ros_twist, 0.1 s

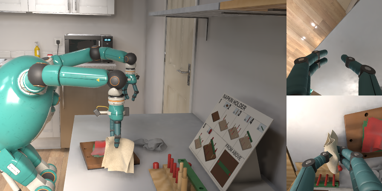R 426 -670 124, 0 -4 -100, 0 100 -4, 0, tips 0 -10 146, 12 4 146, -12 6 148. L 586 79 118, 0 1 -100, 65 -76 -1, 34, tips 0 26 145, 12 -25 146, -12 -25 146. Base. Camera 305 -1797 559, 19 96 -22, 98 -18 3

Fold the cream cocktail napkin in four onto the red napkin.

right_twist: {linear: {x: -0.012, y: 0.072, z: -0.025}, angular: {x: -0.12, y: -0.04, z: 0.00}}
right_gripper: {position: 0.000}
right_thumb: {thumb_x: 0.000, thumb_y: 0.000, thumb_z: 0.000}
right_index: {index_x: 0.000, index_y: 0.000, index_z: 0.000}
right_middle: {middle_x: 0.000, middle_y: 0.000, middle_z: 0.000}
left_twist: {linear: {x: 0.000, y: 0.000, z: 0.000}, angular: {x: 0.00, y: 0.00, z: 0.00}}
left_gripper: {position: 0.035}
left_thumb: {thumb_x: 0.000, thumb_y: 0.000, thumb_z: 0.000}
left_index: {index_x: 0.000, index_y: 0.000, index_z: 0.000}
left_middle: {middle_x: 0.000, middle_y: 0.000, middle_z: 0.000}
cmd_vel: {linear: {x: 0.000, y: 0.000}, angular: {z: 0.00}}
